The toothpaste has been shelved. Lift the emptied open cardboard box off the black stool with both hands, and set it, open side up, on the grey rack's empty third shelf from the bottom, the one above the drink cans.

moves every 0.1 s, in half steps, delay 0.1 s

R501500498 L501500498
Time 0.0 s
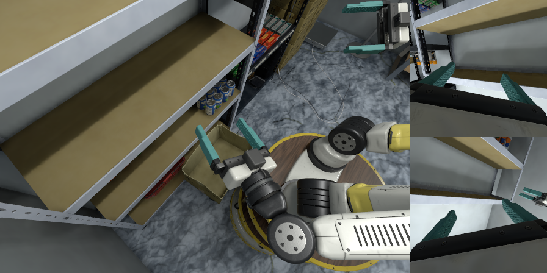C562 R604583383400508502502544410110e690578296 L510600311460513591411471465110e620564254

R493510499503500497500 L500510503496502502500
R480526502506498492497 L498526509490504502497
R465550505511494486500 L496550517483508505500
R453574510516492480495 L495572522478512508495
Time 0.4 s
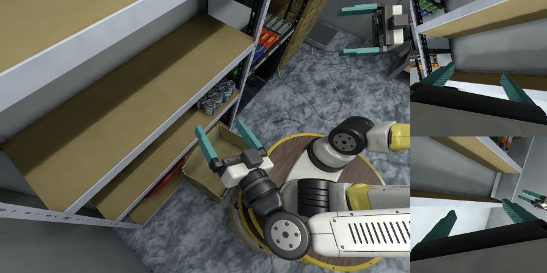C562 R599589383401514500506548412110e689576298 L510606313463518591410467470107e617563254

R449586512520490475500 L495586522473516511500
R450590511521490474500 L498590519470520512500
R457590511521488474500 L500590516471522510500
R463590511522486476497 L501590511473522511497
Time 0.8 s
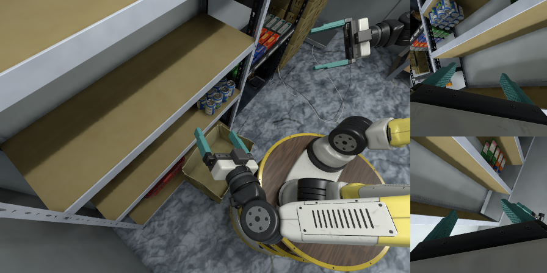C562 R588609386406532496523558422105e685570309 L509626318474535590411456491105e604561255

R466586513522484476500 L504588508474524513500
R471586513522484476500 L506586505474524513500
R474586513522482476500 L504586501474524513500
R477584512522480476497 L506586499476526511497
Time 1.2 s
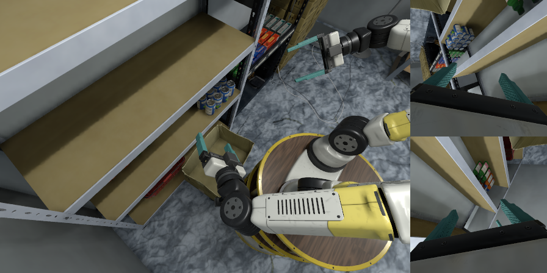C562 R581628389414549491543564436102e678565322 L509645320486550586416448516102e590560258

R480584512521480478500 L505586497477526512500
R481584513522480479500 L505586497477526512500
R486584514522480479500 L507584495477528512500
R487584516521478481497 L506584492479528514497
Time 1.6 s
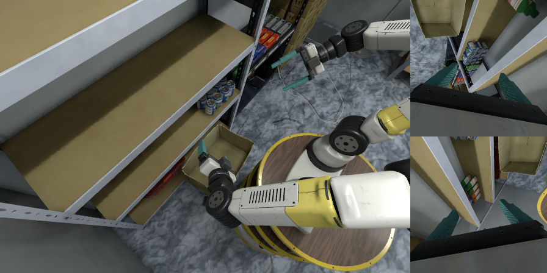C562 R577647392425564487563564455099e668561335 L510664319497563578427445542099e575561262

R487582516521478481500 L505584491481528513500
R489582517521478481500 L505584491481528513500
R490582515521476481500 L503584490481530513500
R490584515520476482497 L504584488481530513497
